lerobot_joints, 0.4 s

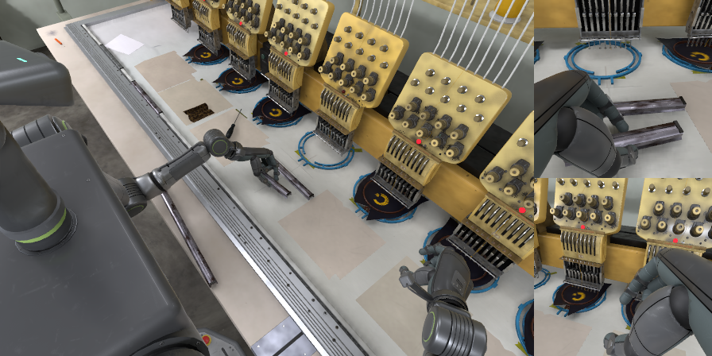R joints 17 33 123 46 -72 36, 620 -250 255, 21 55 -81, 97 0 26, 27, tips 18 24 148, 18 87 149, 7 52 89, -12 48 79, -26 46 71. L joints 8 22 100 42 -61 25, 623 283 36, 9 -56 -82, -99 -15 0, 8, tips 18 -38 147, 18 -76 149, 8 -52 81, -12 -49 72, -26 -48 65. Torso joints 856. Camera 131 -336 975, 39 52 -76, 80 -60 0
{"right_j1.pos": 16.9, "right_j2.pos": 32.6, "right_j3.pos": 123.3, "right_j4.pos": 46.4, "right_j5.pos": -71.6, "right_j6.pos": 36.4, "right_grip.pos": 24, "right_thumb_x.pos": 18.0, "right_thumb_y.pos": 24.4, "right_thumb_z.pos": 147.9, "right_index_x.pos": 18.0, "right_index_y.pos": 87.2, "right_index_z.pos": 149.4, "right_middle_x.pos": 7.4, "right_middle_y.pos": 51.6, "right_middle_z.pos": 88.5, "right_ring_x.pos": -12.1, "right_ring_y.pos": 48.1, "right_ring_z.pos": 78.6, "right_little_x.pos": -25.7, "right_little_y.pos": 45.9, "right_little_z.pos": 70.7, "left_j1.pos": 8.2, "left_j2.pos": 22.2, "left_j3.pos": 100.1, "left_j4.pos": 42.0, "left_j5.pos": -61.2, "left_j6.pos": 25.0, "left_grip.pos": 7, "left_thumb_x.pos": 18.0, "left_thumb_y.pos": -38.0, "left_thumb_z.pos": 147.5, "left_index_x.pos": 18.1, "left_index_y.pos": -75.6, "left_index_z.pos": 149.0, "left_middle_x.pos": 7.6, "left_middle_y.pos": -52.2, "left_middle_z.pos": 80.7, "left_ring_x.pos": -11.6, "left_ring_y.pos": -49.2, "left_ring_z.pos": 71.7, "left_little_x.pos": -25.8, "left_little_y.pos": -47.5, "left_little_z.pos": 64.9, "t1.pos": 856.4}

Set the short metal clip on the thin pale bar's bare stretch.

{"right_j1.pos": 16.9, "right_j2.pos": 32.6, "right_j3.pos": 123.4, "right_j4.pos": 46.3, "right_j5.pos": -71.7, "right_j6.pos": 36.5, "right_grip.pos": 24, "right_thumb_x.pos": 18.1, "right_thumb_y.pos": 25.0, "right_thumb_z.pos": 148.2, "right_index_x.pos": 18.3, "right_index_y.pos": 87.0, "right_index_z.pos": 149.2, "right_middle_x.pos": 7.7, "right_middle_y.pos": 51.7, "right_middle_z.pos": 88.7, "right_ring_x.pos": -12.2, "right_ring_y.pos": 48.4, "right_ring_z.pos": 78.3, "right_little_x.pos": -25.3, "right_little_y.pos": 45.9, "right_little_z.pos": 70.7, "left_j1.pos": 6.2, "left_j2.pos": 35.5, "left_j3.pos": 101.2, "left_j4.pos": 55.1, "left_j5.pos": -60.8, "left_j6.pos": 26.1, "left_grip.pos": 0, "left_thumb_x.pos": 18.2, "left_thumb_y.pos": -41.3, "left_thumb_z.pos": 146.8, "left_index_x.pos": 18.4, "left_index_y.pos": -71.8, "left_index_z.pos": 148.2, "left_middle_x.pos": 7.5, "left_middle_y.pos": -52.3, "left_middle_z.pos": 81.0, "left_ring_x.pos": -11.7, "left_ring_y.pos": -49.9, "left_ring_z.pos": 71.0, "left_little_x.pos": -25.5, "left_little_y.pos": -47.5, "left_little_z.pos": 64.9, "t1.pos": 856.3}
